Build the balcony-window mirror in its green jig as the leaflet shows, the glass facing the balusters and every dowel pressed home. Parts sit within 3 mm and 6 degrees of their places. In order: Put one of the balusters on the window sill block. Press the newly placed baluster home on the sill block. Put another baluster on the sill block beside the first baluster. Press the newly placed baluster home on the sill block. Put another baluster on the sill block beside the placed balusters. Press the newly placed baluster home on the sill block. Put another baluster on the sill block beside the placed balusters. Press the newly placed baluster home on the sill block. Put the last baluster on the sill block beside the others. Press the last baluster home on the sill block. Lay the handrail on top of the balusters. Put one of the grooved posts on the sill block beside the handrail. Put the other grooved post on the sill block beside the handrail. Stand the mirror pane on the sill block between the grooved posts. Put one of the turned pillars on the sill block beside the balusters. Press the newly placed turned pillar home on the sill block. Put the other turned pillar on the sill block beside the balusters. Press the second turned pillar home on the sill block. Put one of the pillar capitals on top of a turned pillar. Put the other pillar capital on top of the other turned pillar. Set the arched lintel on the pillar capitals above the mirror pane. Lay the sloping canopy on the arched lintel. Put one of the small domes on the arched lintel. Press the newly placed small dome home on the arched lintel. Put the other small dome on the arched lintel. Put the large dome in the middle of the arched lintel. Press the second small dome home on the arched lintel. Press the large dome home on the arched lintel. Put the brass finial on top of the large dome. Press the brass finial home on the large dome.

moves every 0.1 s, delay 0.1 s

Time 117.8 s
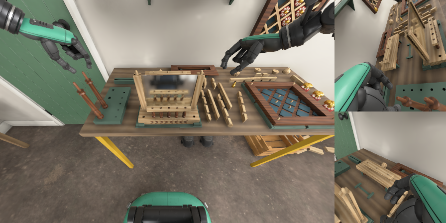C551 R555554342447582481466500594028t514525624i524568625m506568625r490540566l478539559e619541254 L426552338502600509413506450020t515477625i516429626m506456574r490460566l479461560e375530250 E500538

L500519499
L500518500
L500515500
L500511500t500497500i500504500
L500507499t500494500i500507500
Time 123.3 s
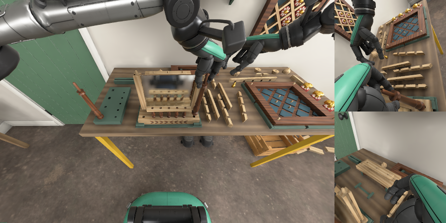C551 R555554342447582481466500594028t514525624i524568625m506568625r490540566l478539559e619541254 L528554322501600506413504450007t515470624i516440625m507455562r490458556l478458550e423516293 E500538

L500504500e500500500
L500505499e498498499
L500505499
L499505500
L500505500
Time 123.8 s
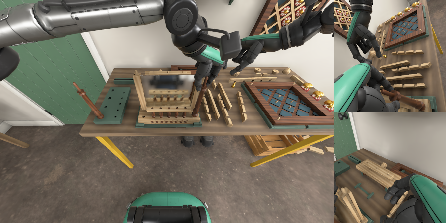C551 R555554342447582481466500594028t514525624i524568625m506568625r490540566l478539559e619541254 L528557322501600506413503450007t515470624i516440625m507455562r490458556l478458550e423517293 E500538

L500505500
L500504500
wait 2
L500500499
hold
Lt502488497i502510497r500499500
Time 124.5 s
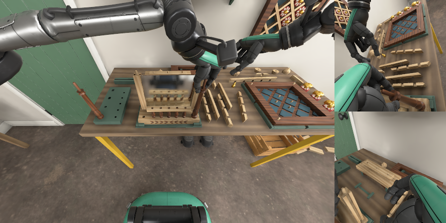C551 R555554342447582481466500594028t514525624i524568625m506568625r490540566l478539559e619541254 L528558322501600506413503450007t515470624i516440625m507455562r490458556l478458550e423518293 E500538

L500499500500499500500t500496499i500503499r500499500
L500499500500498500500t500501500i500499500r500501500
Lt500501500i500499500r500501500
Lt500502500i500499500
Lt500502500i500498500
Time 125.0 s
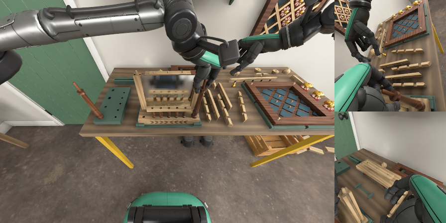C551 R555554342447582481466500594028t514525624i524568625m506568625r490540566l478539559e619541254 L528558322501600505414503448010t515472625i516438626m507455562r490458556l478458550e423517293 E500538

Lt500504500i499496500
L500498498t500503500i499495500m500500502r500500501l500501501
L500496497500501500500t500501500m500503504r500501502l500501503
L500494497t500499500m500501505r500501506l501503504
L500494497500501500500m500501508r500501505l501502505
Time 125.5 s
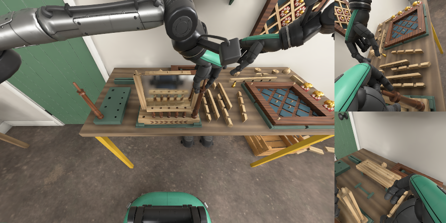C551 R555554342447582481466500594028t514525624i524568625m506568625r490540566l478539559e619541254 L528557321501600506414503449015t515475625i515433626m507457565r490459558l478459552e423517293 E500538

L500494497500501500500t500495500i501506500m499500508r500501507l501501506
L500494499t500494500i501507500l500500505
L500494500t500494500i501507500
L500496500t500495500i501507500
L500499500t500495500i501507500
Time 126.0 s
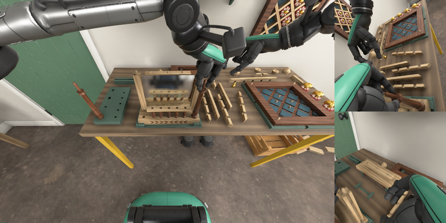C551 R555554342447582481466500594028t514525624i524568625m506568625r490540566l478539559e619541254 L528554320501600506413503450005t515468625i516440626m506457574r490460566l478461560e423516292 E500538

Lt500495500i501507500
L500501499t500495500i501506499
L500502499t500498499
L500504500t501493498i501508497m500500499r500500499l501500499
L500506500t501488495i501512495m501500497r500500497l501500497
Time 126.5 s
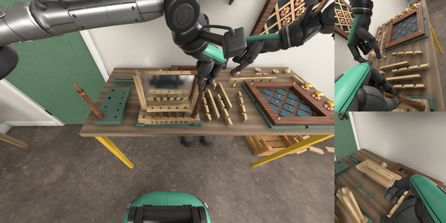C551 R555554342447582481466500594028t514525624i524568625m506568625r490540566l478539559e619541255 L528555320501600506413503450000t515465625i517446626m506457574r490460566l478461560e423516293 E500538

R500500500 L500507500t502486495i502513495
L499509500m500500497r500500497l501500497
L499511500i503514495m500500497r500500497l500500498
L499513500t501488496m500500497r500500497l500500498
L499515500m500500497r500500497l500500498
